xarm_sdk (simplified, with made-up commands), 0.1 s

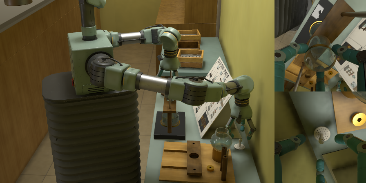R 629 -314 76, 6 -2 -100, -40 92 -4, 65, tips 0 -40 147, 35 20 147, -35 20 147. L 386 -47 233, 0 1 -100, 69 72 1, 53, tips 0 34 146, 31 -16 146, -30 -17 146. Base. Camera -118 -1537 933, 20 88 -42, 97 -24 -4
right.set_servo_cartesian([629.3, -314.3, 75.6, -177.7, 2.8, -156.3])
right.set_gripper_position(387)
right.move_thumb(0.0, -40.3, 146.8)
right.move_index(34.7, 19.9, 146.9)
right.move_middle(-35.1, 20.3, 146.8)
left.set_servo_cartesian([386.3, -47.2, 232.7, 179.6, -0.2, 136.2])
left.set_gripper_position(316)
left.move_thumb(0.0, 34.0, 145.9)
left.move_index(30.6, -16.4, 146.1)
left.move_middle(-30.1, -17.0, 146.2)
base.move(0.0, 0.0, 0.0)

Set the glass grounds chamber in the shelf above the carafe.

right.set_servo_cartesian([629.3, -314.4, 75.5, -177.7, 2.8, -156.3])
right.set_gripper_position(259)
right.move_thumb(0.0, -28.3, 146.9)
right.move_index(23.7, 13.9, 146.9)
right.move_middle(-24.1, 14.3, 146.8)
left.set_servo_cartesian([385.7, -46.9, 217.4, 179.7, -0.2, 136.2])
left.set_gripper_position(228)
left.move_thumb(0.0, 22.6, 142.3)
left.move_index(14.2, -7.0, 140.1)
left.move_middle(-14.3, -8.1, 140.2)
base.move(-0.1, -0.1, 0.0)
